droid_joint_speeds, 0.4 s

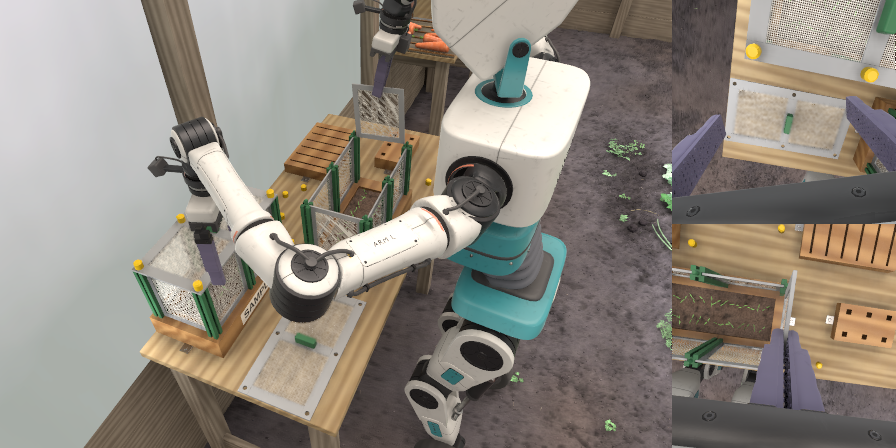R joints 138 44 -111 116 -63 84 61, 399 -169 369, 18 2 -98, 10 -100 0, 3. L joints 109 67 -93 94 -81 104 -127, 450 400 307, 0 0 -100, 42 -91 0, 128. Torso joints 382. Base. Camera -82 867 1025, 37 -61 -70, -87 -48 -4

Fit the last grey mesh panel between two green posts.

[-0.04, 0.01, -0.03, 0.05, -0.07, -0.06, 0.03, 1.00, 0.00, 0.00, 0.00, 0.00, 0.00, 0.00, 0.00, 0.00, 0.000, 0.000, 0.000, 0.000]
